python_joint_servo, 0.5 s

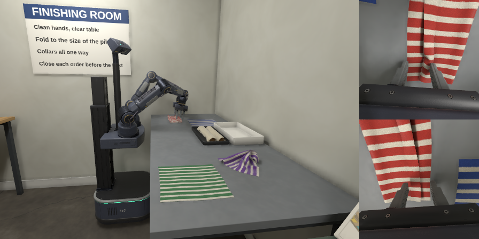R joints -21 58 24 65 -32 82 -40, 490 71 28, -13 0 -99, 99 0 -13, 44. L joints -2 33 3 86 -22 71 -75, 492 221 27, -13 0 -99, -99 0 13, 44. Torso joints 368. Base. Camera 235 -1595 401, 15 96 -22, 99 -15 1
right.servo_j([-0.367, 1.012, 0.426, 1.137, -0.555, 1.423, -0.691])
right.gripper.move(0.044)
left.servo_j([-0.028, 0.583, 0.049, 1.498, -0.386, 1.247, -1.318])
left.gripper.move(0.044)
torso.move(0.368)
base.move(0.000, 0.000, 0.000)

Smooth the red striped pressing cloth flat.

right.servo_j([-0.392, 0.882, 0.438, 1.375, -0.633, 1.260, -0.554])
right.gripper.move(0.012)
left.servo_j([-0.039, 0.413, 0.049, 1.735, -0.427, 1.054, -1.263])
left.gripper.move(0.012)
